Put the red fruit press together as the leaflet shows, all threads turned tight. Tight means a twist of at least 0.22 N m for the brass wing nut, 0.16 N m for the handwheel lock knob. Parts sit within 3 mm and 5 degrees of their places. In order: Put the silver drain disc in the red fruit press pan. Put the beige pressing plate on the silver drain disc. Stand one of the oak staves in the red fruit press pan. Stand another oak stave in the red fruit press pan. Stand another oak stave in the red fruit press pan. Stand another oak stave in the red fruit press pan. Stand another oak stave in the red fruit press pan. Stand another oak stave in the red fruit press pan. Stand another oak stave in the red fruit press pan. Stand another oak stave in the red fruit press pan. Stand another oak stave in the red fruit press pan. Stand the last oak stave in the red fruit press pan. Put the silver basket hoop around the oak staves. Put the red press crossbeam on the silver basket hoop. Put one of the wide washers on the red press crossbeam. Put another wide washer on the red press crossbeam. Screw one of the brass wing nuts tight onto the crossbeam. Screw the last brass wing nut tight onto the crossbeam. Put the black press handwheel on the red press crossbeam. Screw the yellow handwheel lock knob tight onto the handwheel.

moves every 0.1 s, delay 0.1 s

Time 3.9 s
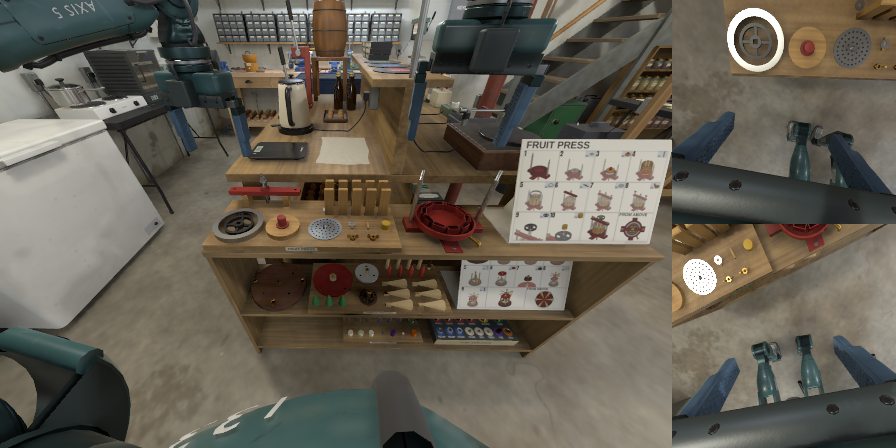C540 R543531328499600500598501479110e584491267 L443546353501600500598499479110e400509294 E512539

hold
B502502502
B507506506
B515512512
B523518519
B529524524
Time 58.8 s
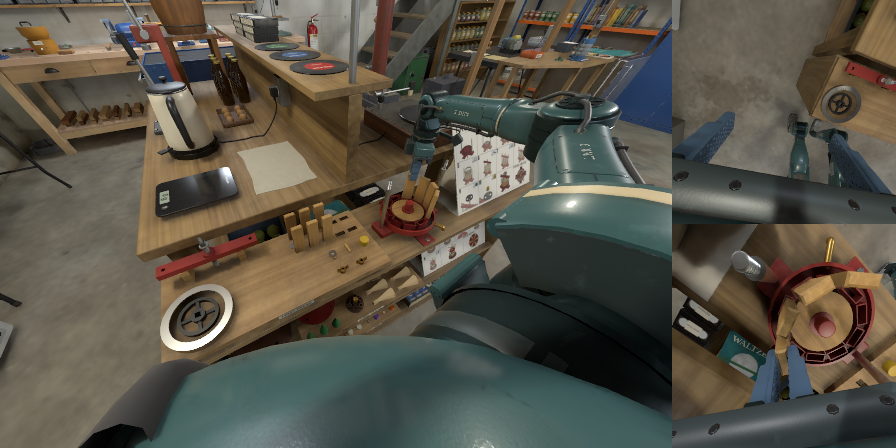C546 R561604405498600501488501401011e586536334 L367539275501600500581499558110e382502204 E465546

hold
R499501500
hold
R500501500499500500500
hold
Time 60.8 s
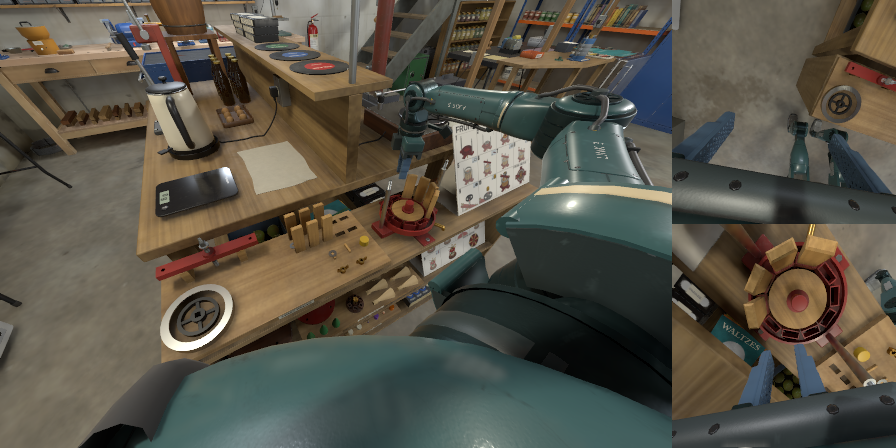C546 R546596396499600501501501400026e588534333 L367539275501600500581499558110e382502204 E465546

R446504468499486500500e489496507
R446505468499486500500e485498509
R447507468499486500500e481499511
R447508469500486501500e477497512
R447508468500486501500
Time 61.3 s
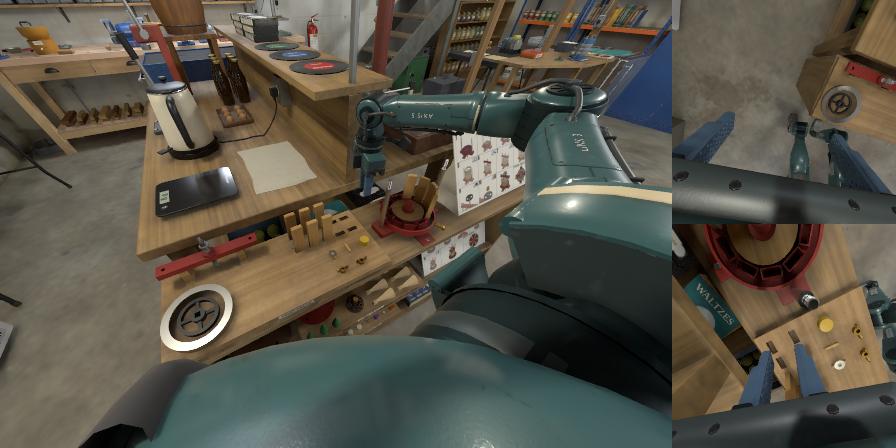C546 R517598378499600500527500404026e581533337 L367539275501600500581499558110e382502204 E465546

R451508470500487501500
R457508475500489500500
R468507481499492500500
R479505488499495501500
R489504494500497501500
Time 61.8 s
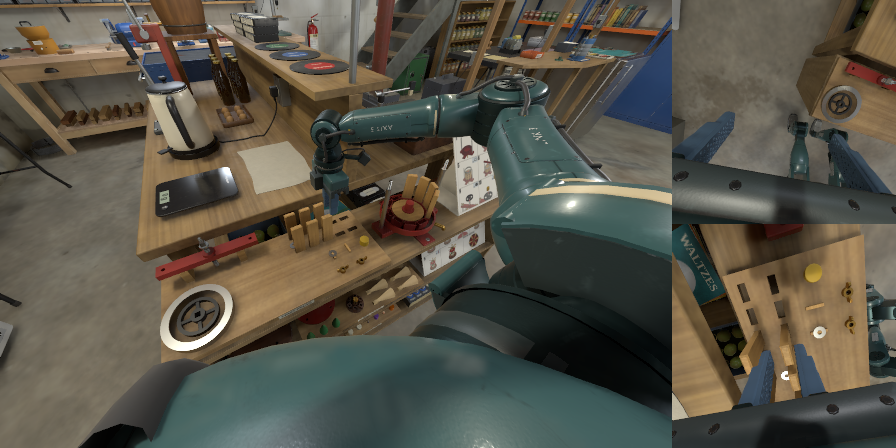C546 R495603364499600500546500411026e567533343 L367539275501600500581499558110e382502204 E465546

R496502498
hold
hold
hold
R500508500
R500516500
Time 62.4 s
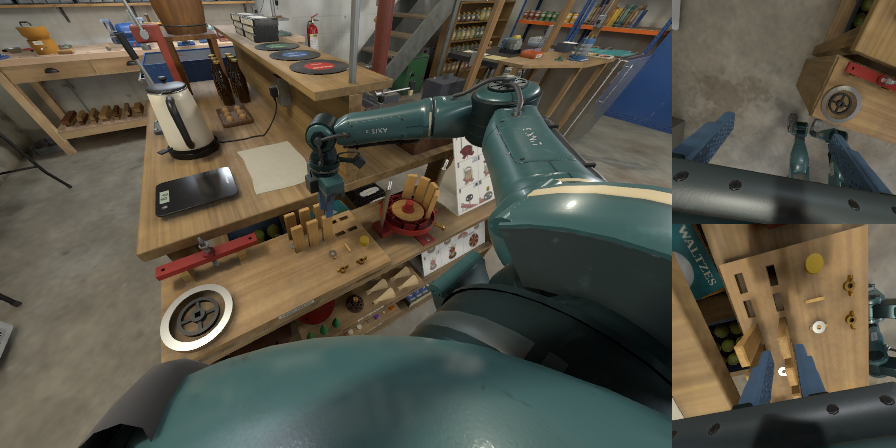C546 R493603363499600500548501412026e564533344 L367539275501600500581499558110e382502204 E465546

R500519500
R500516500
R501509500
R501503500500500500474
hold
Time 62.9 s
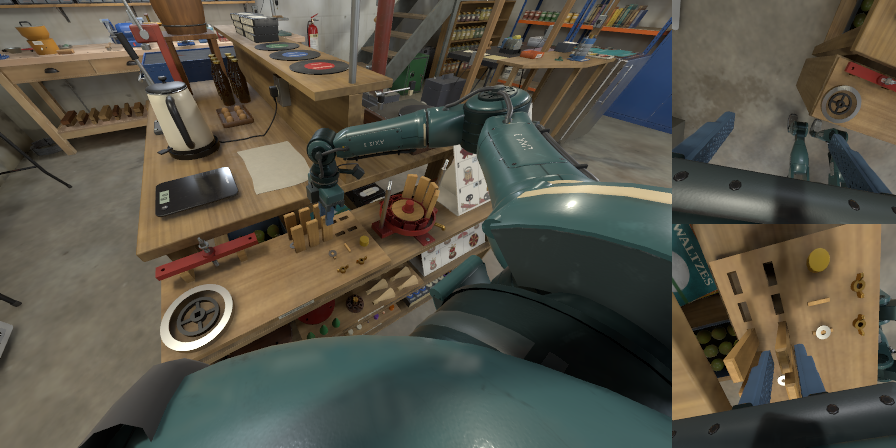C546 R493611363499600500548501412026e563536344 L367539275501600500581499558110e382502204 E465546

hold
hold
hold
hold
R500487500
R501474500
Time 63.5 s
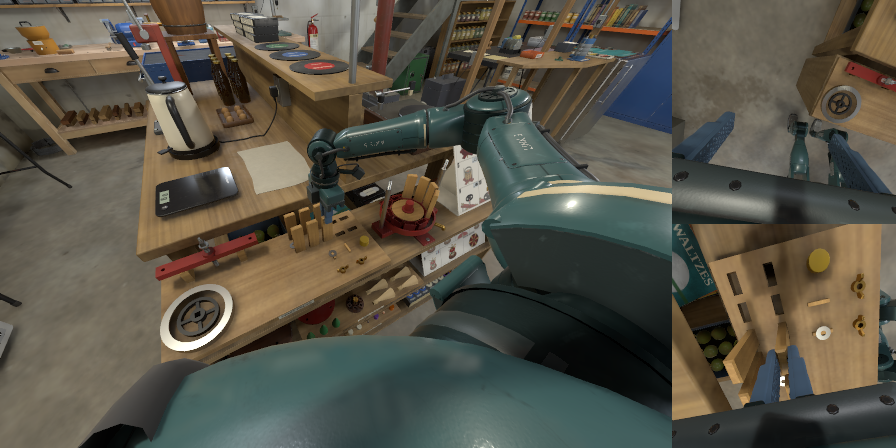C546 R493611363499600500548501412011e563536344 L367539275501600500581499558110e382502204 E465546

R505471499
R512475499e514487495
R525481498
R536485497
R548490498
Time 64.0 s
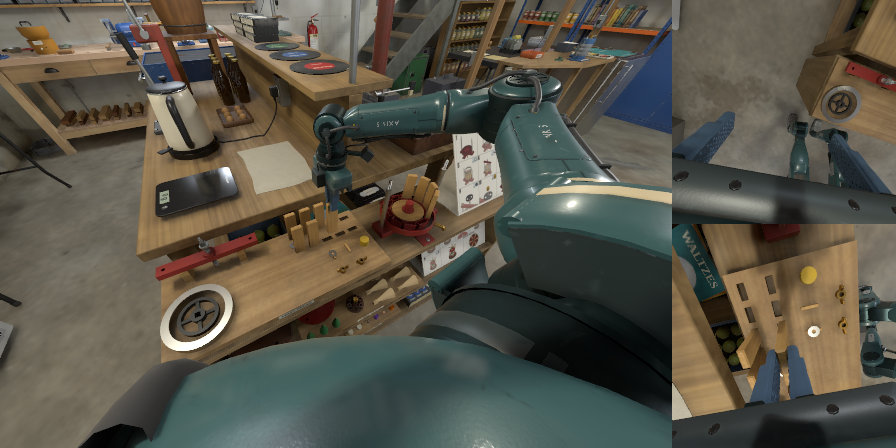C546 R499598363498600500548501412011e571531342 L367539275501600500581499558110e382502204 E465546

R556493501
R559496503
R559498505
R558500508
R558501511
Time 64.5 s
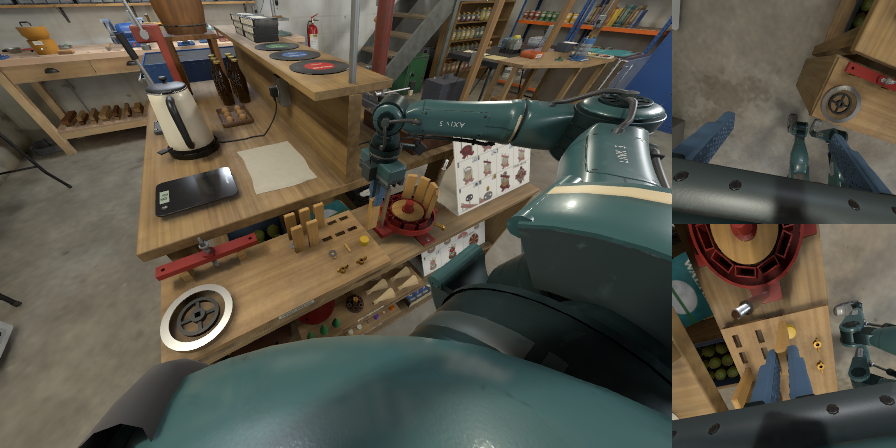C546 R528595364498600500548501412011e595535327 L367539275501600500581499558110e382502204 E465546

R557502513
R555503515
R548503515
R540503514
R527503511
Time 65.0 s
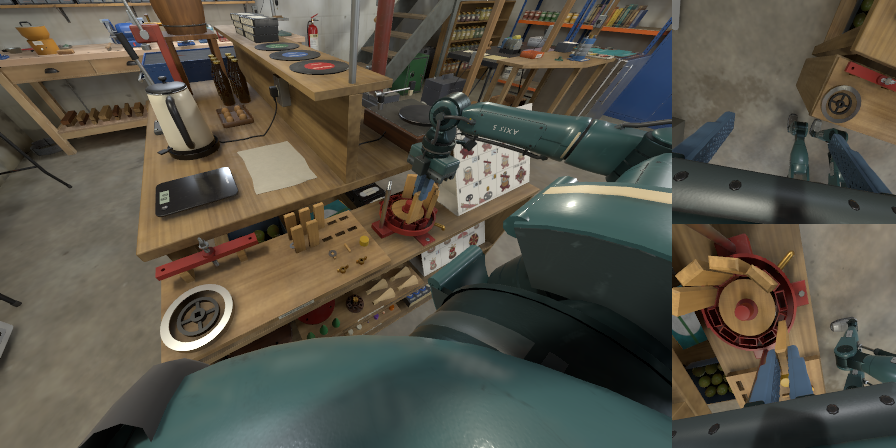C546 R558596371498600500548501412011e608539314 L367539275501600500581499558110e382502204 E465546

R516502507
R507501503
R502500501500499500500
hold
hold
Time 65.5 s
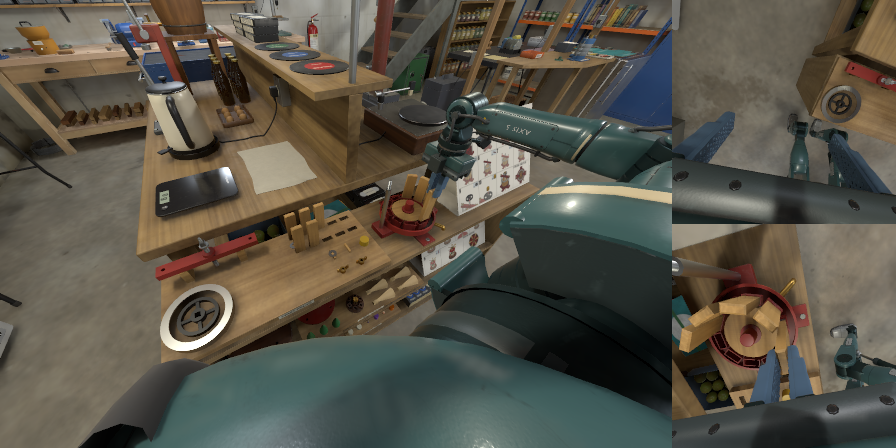C546 R567597375498600500548501413011e609539312 L367539275501600500581499558110e382502204 E465546

hold
R499502500
R499503500
R500504500
R500505500
R500505500
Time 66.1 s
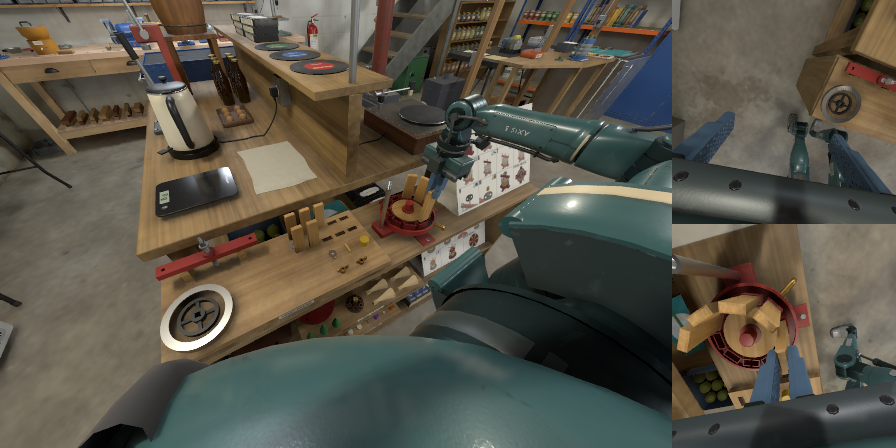C546 R567598375498600500549501413011e609539312 L367539275501600500581499558110e382502204 E465546

R500505500
R500505500
R500506500
R500506500
R500505500
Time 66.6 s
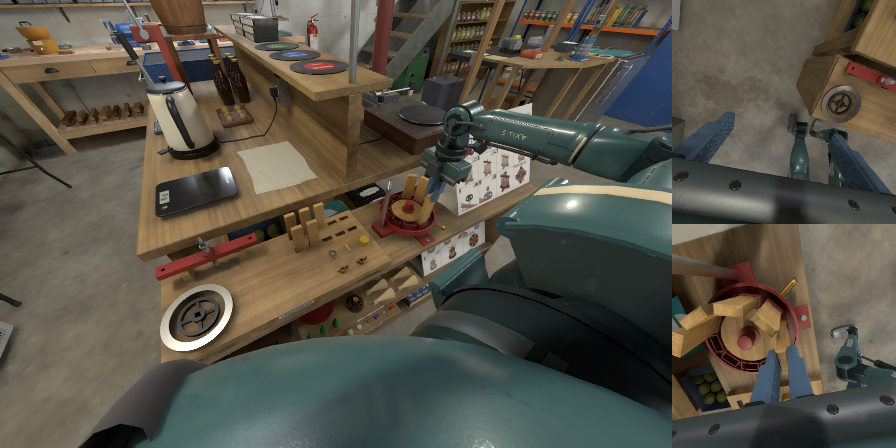C546 R567601375498600500549501413011e609539312 L367539275501600500581499558110e382502204 E465546

R500505500
R500505500
R500505500
R500505500
R500505500
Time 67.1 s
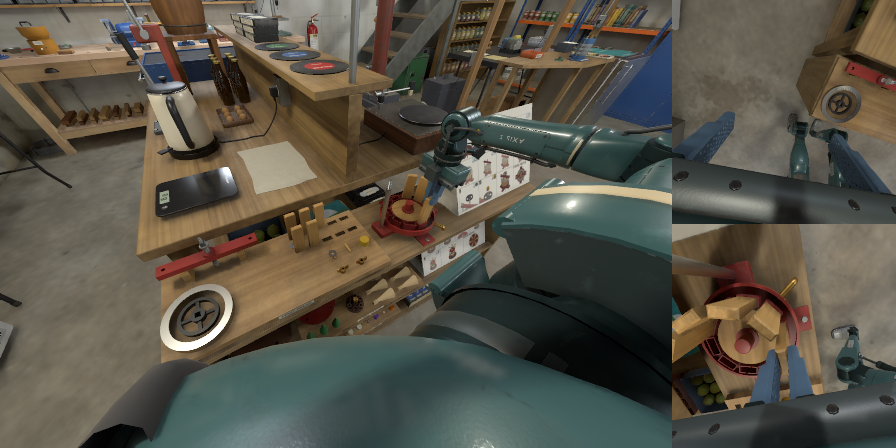C546 R567604375498600500549501413011e609539312 L367539275501600500581499558110e382502204 E465546

R500504500
hold
hold
R500502500500500500515
hold
